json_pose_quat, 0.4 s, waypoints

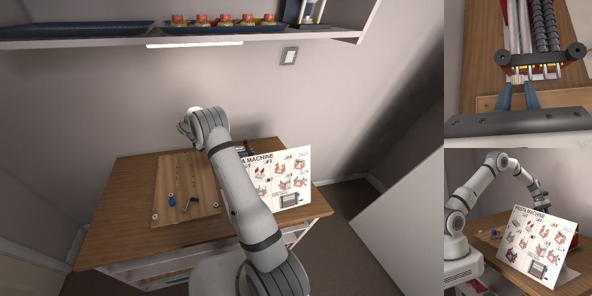R 693 74 968, 1 -53 -85, -100 -2 0, 22. Base. Camera 6 135 1608, 73 -14 -67, -18 -98 0
{"arm": {"position": [0.693, 0.074, 0.968], "rotation": [0.192, 0.685, -0.675, 0.197], "gripper": 0.022}, "base": [0.000, 0.000, 0.000]}

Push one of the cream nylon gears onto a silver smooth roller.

{"arm": {"position": [0.693, 0.076, 0.967], "rotation": [0.192, 0.685, -0.675, 0.198], "gripper": 0.037}}
